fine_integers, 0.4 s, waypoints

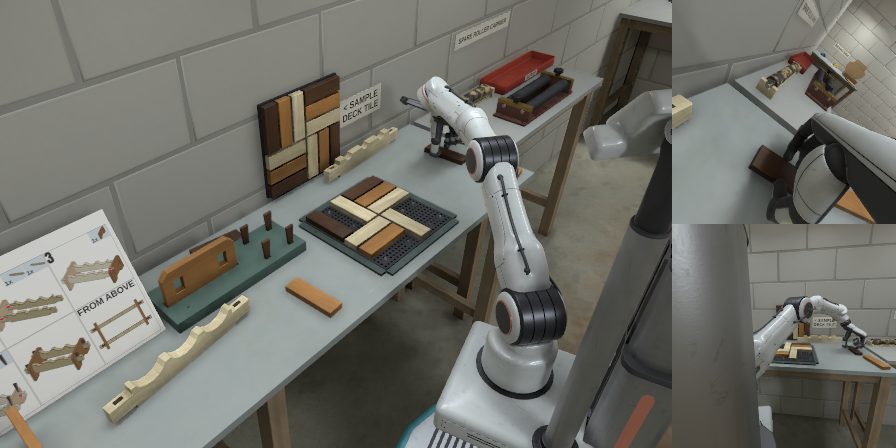R 487 -690 860, -1 1 -100, -20 -98 0, 21, tips 24 35 155, 25 92 157, 9 62 99, -14 58 89, -30 57 80. Base. Camera 37 882 1787, 38 -70 -61, -88 -48 -1
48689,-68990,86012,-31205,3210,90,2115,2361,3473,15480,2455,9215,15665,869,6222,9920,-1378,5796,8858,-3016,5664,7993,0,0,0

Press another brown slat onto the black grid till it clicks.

48423,-67329,88555,-31190,3215,93,588,2428,3887,15371,2516,8760,15537,863,6235,9922,-1391,5766,8907,-2999,5650,7945,6,-7,-1
